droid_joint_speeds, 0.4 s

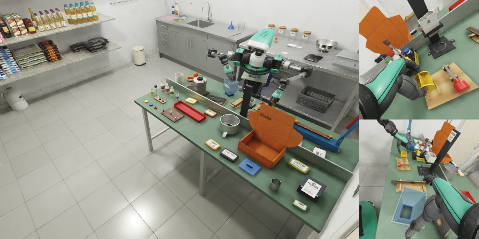R joints 126 69 -94 111 119 -66 6, 472 -160 1032, -20 22 -96, 74 68 0, 96, tips 15 -32 110, 21 125 111, 4 126 112, -13 126 109, -30 122 87. L joints 116 71 -102 107 75 -47 32, 601 274 919, 12 -9 -99, -97 20 -14, 44, tips 15 -17 124, 24 -77 125, 6 -77 125, -10 -41 57, -22 -41 51. Torso joints 168. Base. Camera 2406 311 2076, -67 -38 -63, -47 88 -3

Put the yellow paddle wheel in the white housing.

[0.01, 0.00, 0.01, 0.01, 0.00, -0.01, 0.01, 0.00, 0.000, 0.000, 0.000, 0.000, 0.000, 0.000, 0.000, 0.000, 0.000, 0.000, 0.000, 0.000, 0.000, 0.000, 0.000, 0.31, -0.55, 0.07, -0.50, 0.32, -0.41, -0.09, 0.70, 0.000, -0.008, -0.002, 0.000, 0.005, 0.000, 0.000, 0.005, 0.000, 0.000, -0.005, -0.003, 0.000, 0.000, 0.000, -0.003, 0.000, 0.000, 0.000]
